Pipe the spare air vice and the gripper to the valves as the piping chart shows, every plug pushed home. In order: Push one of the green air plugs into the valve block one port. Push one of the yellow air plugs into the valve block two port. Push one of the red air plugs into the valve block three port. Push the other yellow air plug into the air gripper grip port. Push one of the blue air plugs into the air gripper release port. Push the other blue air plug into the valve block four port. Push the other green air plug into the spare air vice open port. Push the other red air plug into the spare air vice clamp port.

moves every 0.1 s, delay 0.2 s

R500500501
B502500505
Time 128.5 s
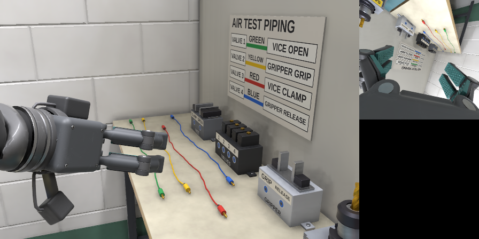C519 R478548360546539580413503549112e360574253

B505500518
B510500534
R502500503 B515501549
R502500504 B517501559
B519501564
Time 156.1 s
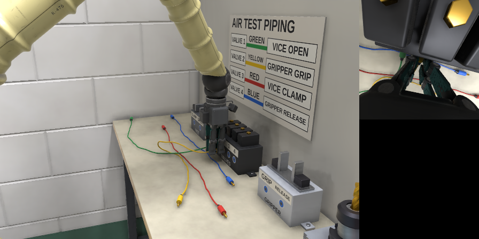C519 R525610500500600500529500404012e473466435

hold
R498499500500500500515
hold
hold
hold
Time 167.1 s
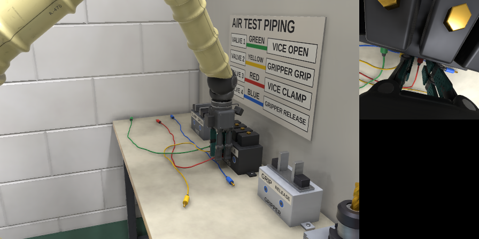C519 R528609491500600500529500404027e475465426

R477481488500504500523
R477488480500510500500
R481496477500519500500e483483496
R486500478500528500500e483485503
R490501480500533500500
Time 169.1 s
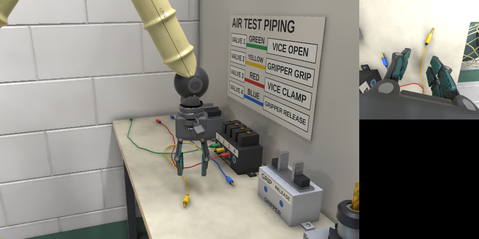C519 R504603452501600500401501514050e444442440

R497501492
hold
R499500500
hold
hold
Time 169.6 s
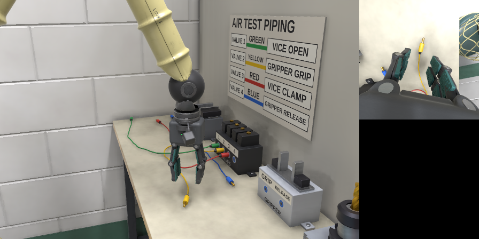C519 R502604446501600500403501525050e444441438

hold
R500505499500500500480
R499511498500499500500
R499518496500497500500
R499522496500496500500
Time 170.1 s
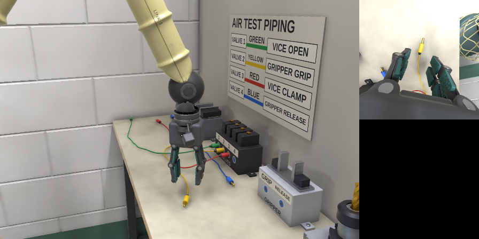C519 R501605446501600500403501525044e444441438

R499522497
R499518498
R500512500
R500507500
R500504500
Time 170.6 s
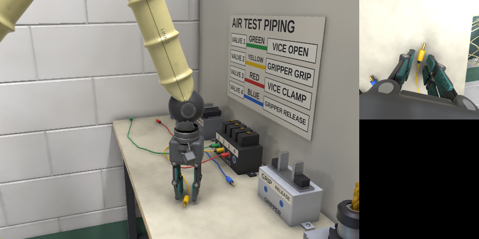C519 R501616444500600500402500521030e453447437

R499503500
R499502500
hold
R500501500500500500470
hold
hold
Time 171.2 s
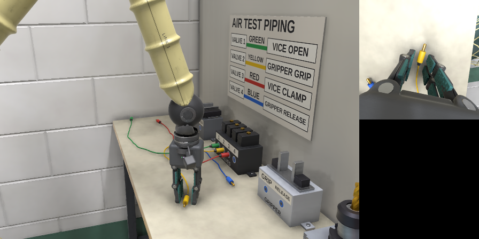C519 R501618444501600500402501521030e455449438

hold
hold
hold
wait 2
R500494500
R501488500500499500500
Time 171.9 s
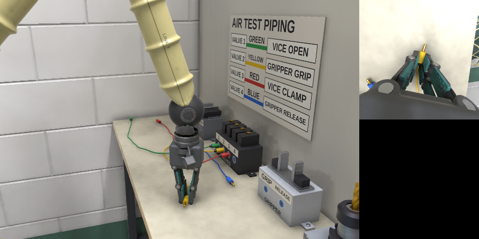C519 R501618444501600500402501521012e455449438

R503480499500496500500
R505476497499491500500e486486489
R506478496499481500500e491487481
R508482495500472500500e496490476
R510487494500469500500e501493473
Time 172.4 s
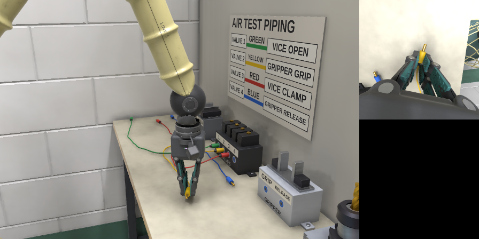C519 R503610443501600500401501514012e450444435

R510490494500468500500
R511493494500468500500
R511495493500468500500
R512497492500468500500
R513498492500468500500
